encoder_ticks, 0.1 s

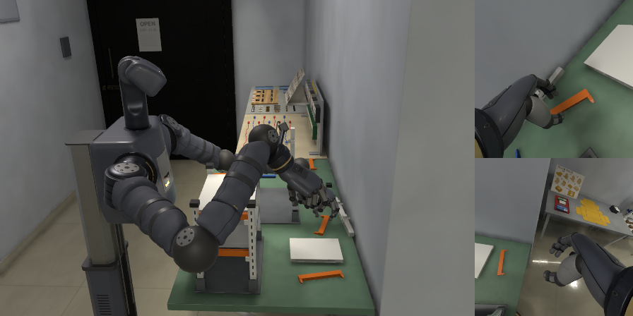R joints 80 52 -52 115 67 -98 77, 532 -210 386, 1 28 -96, 94 -32 -8, 40, tips 15 20 125, 24 74 125, 6 75 125, -10 40 67, -22 39 59. L joints 42 38 -36 64 57 -53 -12, 663 339 50, -1 -1 -100, -95 31 0, 39, tips 15 -20 124, 24 -74 126, 6 -74 126, -10 -40 66, -21 -39 59. Torso joints 770. Base. Camera 429 -1211 903, -6 93 -36, 100 5 -4
2953,2639,1453,3357,2806,932,2925,40,15,20,125,24,74,125,6,75,125,-10,40,67,-22,39,59,2523,2479,1640,2780,2697,1442,1914,39,15,-20,124,24,-74,126,6,-74,126,-10,-40,66,-21,-39,59,770,0,0,2048

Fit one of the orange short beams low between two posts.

2953,2639,1453,3356,2806,932,2925,39,14,20,124,24,74,125,7,75,125,-10,40,67,-21,39,60,2523,2471,1638,2767,2692,1454,1909,39,15,-20,124,24,-74,126,6,-74,125,-10,-40,66,-21,-39,59,770,0,0,2048
